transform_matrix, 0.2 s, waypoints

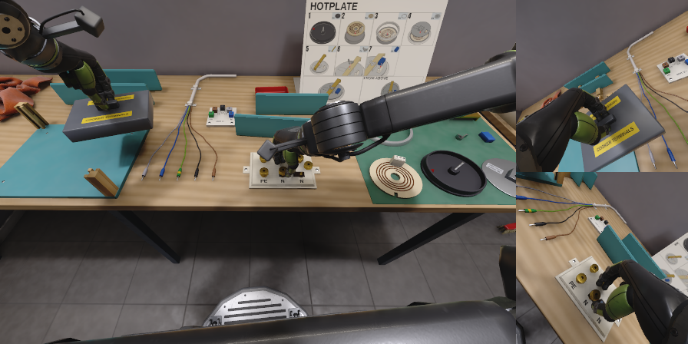R 412 -97 902, -1 0 -100, 96 27 -1, 29, tips 15 25 124, 24 68 125, 6 69 125, -10 40 67, -21 39 60. L 528 298 1025, -1 0 -100, -98 -17 1, 9, tips 16 -35 124, 24 -59 125, 7 -59 125, -10 -43 56, -22 -41 51. Base. Head -5 53. Camera 96 -6 1300, 60 -5 -80, -8 -100 0
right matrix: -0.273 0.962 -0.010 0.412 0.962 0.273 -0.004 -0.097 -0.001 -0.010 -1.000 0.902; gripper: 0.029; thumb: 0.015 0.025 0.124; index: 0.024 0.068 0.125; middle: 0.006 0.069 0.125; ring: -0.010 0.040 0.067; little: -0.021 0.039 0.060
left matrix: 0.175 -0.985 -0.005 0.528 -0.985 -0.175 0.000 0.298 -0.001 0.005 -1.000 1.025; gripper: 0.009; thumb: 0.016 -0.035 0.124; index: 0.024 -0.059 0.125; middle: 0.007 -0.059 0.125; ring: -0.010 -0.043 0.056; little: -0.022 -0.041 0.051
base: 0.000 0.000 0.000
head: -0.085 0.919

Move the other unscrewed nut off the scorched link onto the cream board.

right matrix: -0.014 1.000 -0.011 0.412 1.000 0.014 -0.002 -0.096 -0.002 -0.011 -1.000 0.901; index: 0.024 0.069 0.125
left matrix: 0.175 -0.985 -0.005 0.529 -0.985 -0.175 0.000 0.298 -0.001 0.005 -1.000 1.025; gripper: 0.000; thumb: 0.017 -0.054 0.117; index: 0.022 -0.052 0.123; middle: 0.006 -0.048 0.120; ring: -0.010 -0.044 0.055; little: -0.021 -0.041 0.051
